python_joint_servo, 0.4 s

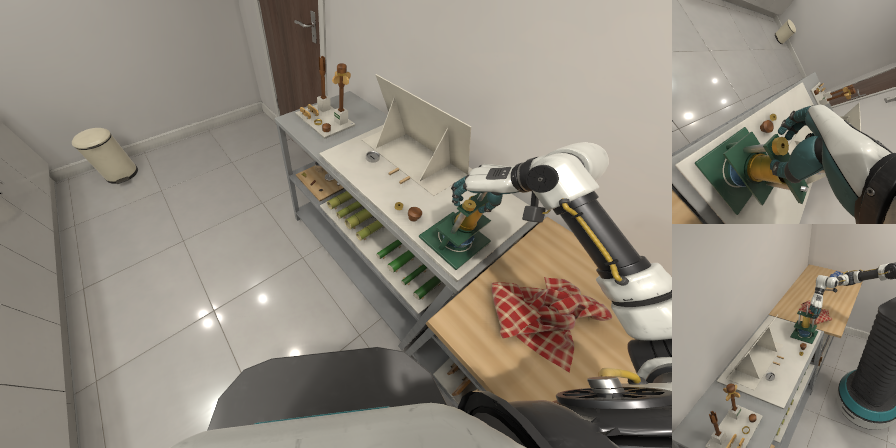R joints 9 58 112 71 -71 -35, 465 -390 219, 18 -16 -97, 64 77 0, 41, tips 14 19 124, 24 76 125, 6 75 126, -10 40 63, -22 40 56. Torso joints 410. Base. Camera 69 -13 705, 60 -6 -79, -10 -99 0
arm.servo_j([0.158, 1.012, 1.957, 1.239, -1.247, -0.609])
arm.gripper.move(0.041)
arm.move_thumb(0.014, 0.019, 0.124)
arm.move_index(0.024, 0.076, 0.125)
arm.move_middle(0.006, 0.075, 0.126)
arm.move_ring(-0.010, 0.040, 0.063)
arm.move_little(-0.022, 0.040, 0.056)
torso.move(0.410)
base.move(0.000, 0.000, 0.000)

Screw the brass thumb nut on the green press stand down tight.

arm.servo_j([0.188, 1.012, 1.917, 1.322, -1.280, -0.737])
arm.move_index(0.024, 0.074, 0.125)
arm.move_middle(0.006, 0.074, 0.126)
arm.move_ring(-0.010, 0.040, 0.065)
arm.move_little(-0.022, 0.039, 0.059)
